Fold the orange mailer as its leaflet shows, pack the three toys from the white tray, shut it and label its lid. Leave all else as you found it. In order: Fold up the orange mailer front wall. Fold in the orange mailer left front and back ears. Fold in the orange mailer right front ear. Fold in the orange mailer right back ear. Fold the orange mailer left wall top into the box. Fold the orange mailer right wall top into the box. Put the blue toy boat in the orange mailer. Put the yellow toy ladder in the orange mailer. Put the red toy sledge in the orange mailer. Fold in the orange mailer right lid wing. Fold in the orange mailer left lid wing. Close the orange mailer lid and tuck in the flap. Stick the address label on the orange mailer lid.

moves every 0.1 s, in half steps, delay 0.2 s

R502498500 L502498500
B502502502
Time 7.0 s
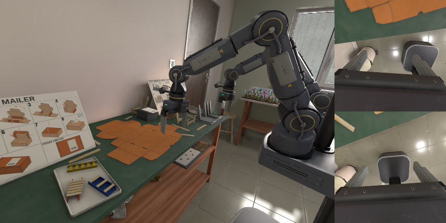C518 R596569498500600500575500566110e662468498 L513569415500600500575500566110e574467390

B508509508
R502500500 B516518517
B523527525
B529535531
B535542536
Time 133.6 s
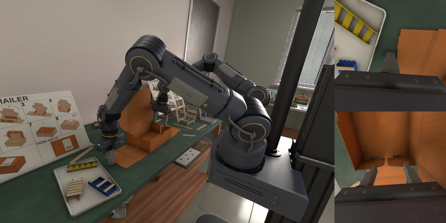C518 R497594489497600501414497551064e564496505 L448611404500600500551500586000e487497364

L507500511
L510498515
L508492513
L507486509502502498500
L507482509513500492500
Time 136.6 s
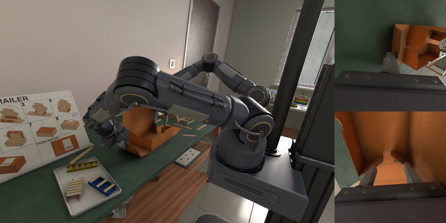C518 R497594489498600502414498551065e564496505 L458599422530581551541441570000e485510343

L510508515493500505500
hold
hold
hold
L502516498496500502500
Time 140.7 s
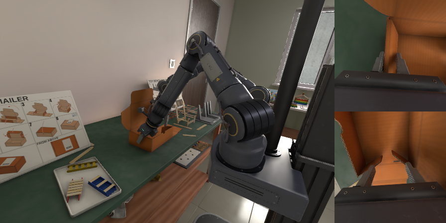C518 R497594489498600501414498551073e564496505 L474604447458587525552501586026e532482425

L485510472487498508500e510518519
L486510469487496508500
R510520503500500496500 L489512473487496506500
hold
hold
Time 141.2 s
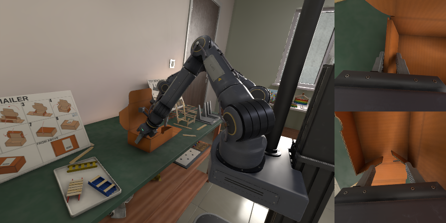C518 R497594488497600500414497550073e564496505 L471603444453586520552509585026e538485430

hold
L497504490494500501500
L499498494494502501490
L499496494494500501490
R508522503 L499496492496500500490
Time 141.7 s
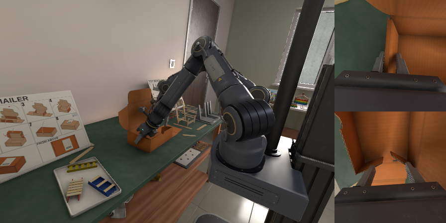C518 R497594488497600500414497550073e564496505 L471603444452586519553510584025e538485430

L497500490496500500490
L497500492496498500492
hold
hold
L499502492
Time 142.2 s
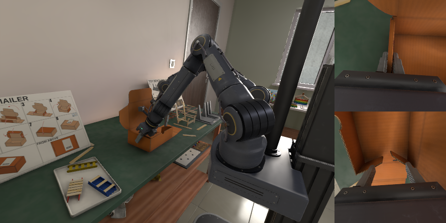C518 R497594489497600501414497550073e564496505 L471602444453586520553510584012e537484428

hold
hold
L497514494492498503510
L497524494492498503503
L497528494
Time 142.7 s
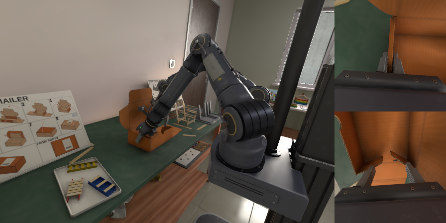C518 R497594489497600501414497550073e564496505 L471602444453586520553509584011e537484428

L497538494
L496540497
L500530496
L501528494
L502528496
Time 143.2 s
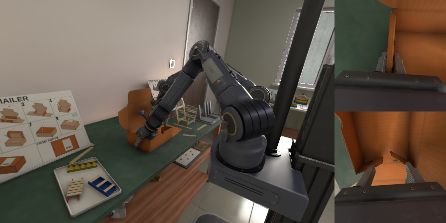C518 R497594489497600501414497551073e564496505 L470608444453586519553511584016e537489432

L502526496
hold
L500522496
L500520496
hold
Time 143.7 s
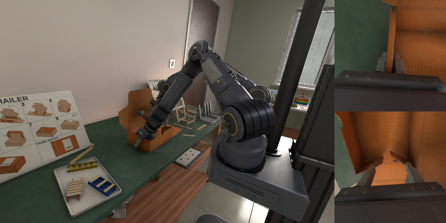C518 R497594488497600501414497551073e564496505 L470609443453587518553511584016e536490432

hold
R513518507499502494494
R516516512499504494500
R518512516499504494500
R516504514499504494500 L500518496
R511476509
R506448503
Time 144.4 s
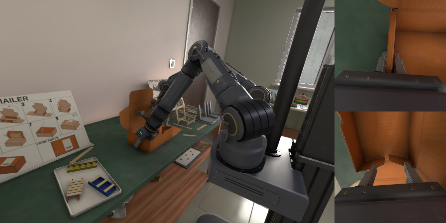C518 R499594490498600500414498552067e565496506 L470609443453587518553511584016e536490432

R502454498
hold
hold
hold
R512488497500528500460e510490501 L500508498
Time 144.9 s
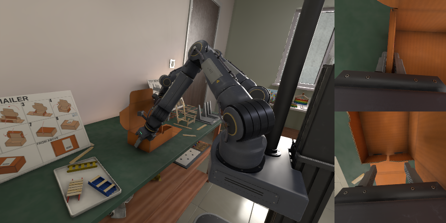C518 R500586491500600500415500553067e568492506 L470609443454587518553511584016e536489432

R524478495500556500460 L500500496
R526482499500576500460 L495498489
R525492503500590500500 L489500479
R523500509500594500500 L487500473
R527504521500594500460 L487500471
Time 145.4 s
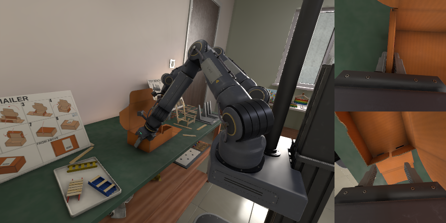C518 R504583491500600500440500580067e571487504 L470608443453587518553511584016e536489431

R534514552500588500460 L487500473e499514508
R542524584500582500500 L487500473
R544530601500580500500 L487500475
R539532594500572500500e520516530 L487502475
R525552559500546500500 L492506483
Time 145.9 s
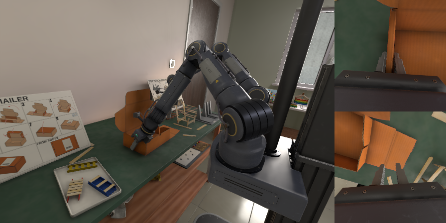C518 R512586503500600500521500598019e576482504 L466608436453587518553511584016e533490431

R506572519500516500500 L499510494
R496582502 L500516500
R496578498 L500520500
R498546498 L502520500500500504500
R498514498
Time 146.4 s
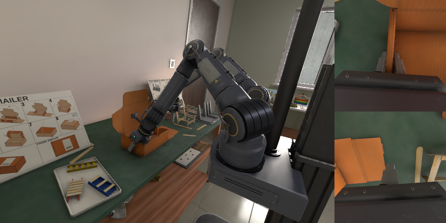C518 R517602516500600499554500584000e574490510 L465608433454587517553511584016e530490429

R500500498
hold
R500500498
R494510497500498500500
R491518495500496500500
R491514495
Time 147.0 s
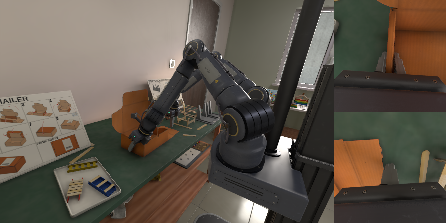C518 R517609516500600500554500584000e571494510 L465609433454587517553511584016e530490429

R493502493
R492498487
R492498485
R495492489
R494486487498500502500
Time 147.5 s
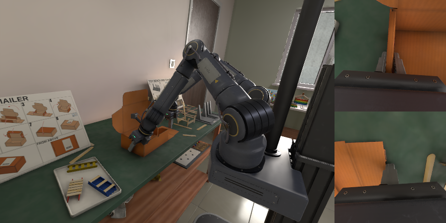C518 R515611515500600500552500585000e569496510 L465609433454587517553511584016e530490429

R494480485487500508500
R492476483476500515500
R490472483470500520500
R489468479466498520500
R485462474464500520500
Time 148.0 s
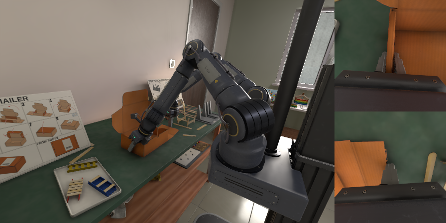C518 R515608514495600492553509585000e574495513 L464609432454587517553511584016e530490429

R482462466464500522500
R477470460464500522500
R477482458466500520500
R477490458476500515500
R479500462487500508500
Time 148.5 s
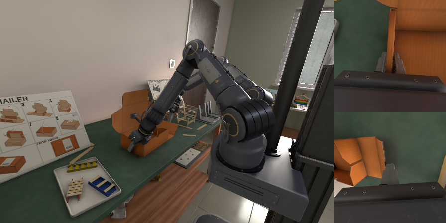C518 R511599508477590463547544577000e587501523 L464609432454587517553511584016e530490429

R482508468498500502500
R485514474504500498500e479508494
R492512483
hold
R500500496
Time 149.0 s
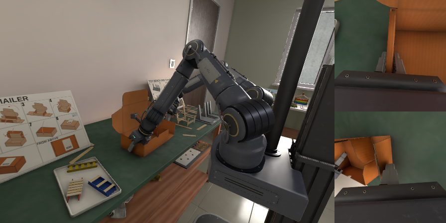C518 R506600500472584454544554572000e587506525 L464609432454587517553511584016e530490429

hold
R500502496502500500500
R502514498504500498500
R500520496507500495521
R495498489509500495500
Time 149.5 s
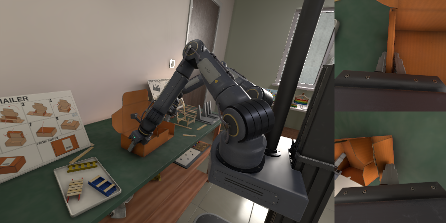C518 R505600499472585455545553572000e586506525 L464609432454587517553511584016e530490429

R491470479508500497540
R487456473508502501540
R485458472507504507540
R482466466507506509530
R477476460505506509500
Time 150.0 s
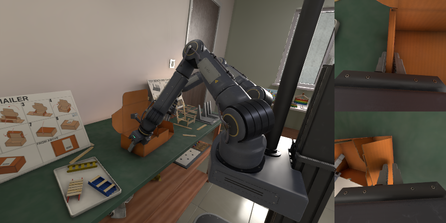C518 R504597496474588461546547575017e583500521 L464609432454587517553511584016e530490429

R472486451503504506500
R468492447504502502500
R470498449510502499500
R474502455514502498500
R485502472512502499500
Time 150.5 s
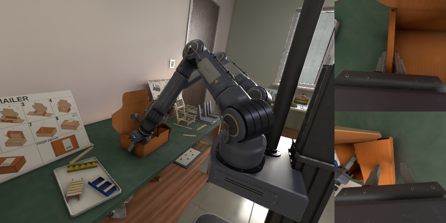C518 R497592485467588466547547575047e578493514 L465609432454587517553511584016e530490429

hold
R500500498500500500500
hold
R500504496504500500495
R497516490522504501500
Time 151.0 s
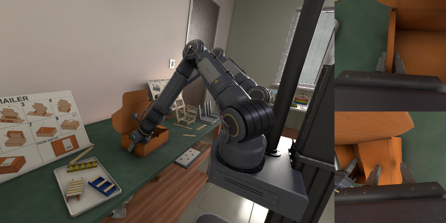C518 R493592479467590473548541578047e572489507 L465609432454587517553511584016e530490429

R494528487541508503493
R494532487547508506500e430452355
R497534490545508509500e431468331
R497522494533504508500e452484365
Re481498446
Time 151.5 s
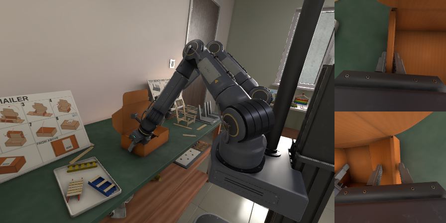C518 R492597477464593497551523583040e562481487 L465609433454587517553511584016e530490429

R500504500e497504504
R500504500e504508530
Re505510538
Re507512543
R500504498502500500490e505514540
